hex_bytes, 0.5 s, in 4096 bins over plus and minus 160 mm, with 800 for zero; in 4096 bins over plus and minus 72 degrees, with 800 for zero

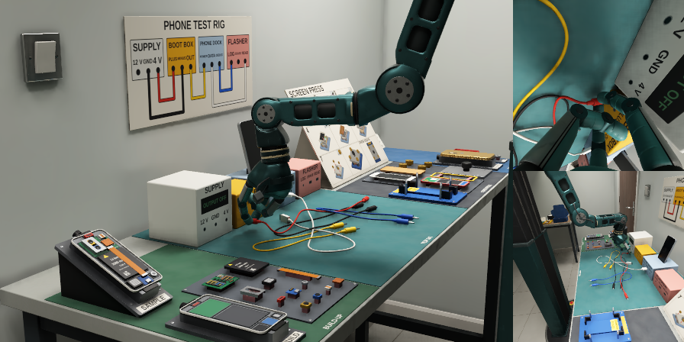R -11 422 1417, -34 87 36, -60 -50 63, 19, tips 0 30 107, 6 3 153, -15 9 156. Base. Camera 454, 0 22 98, 100 1 0

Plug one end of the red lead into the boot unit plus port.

7468C07EC7D18107F9F8E800800800800800800800800800800800800
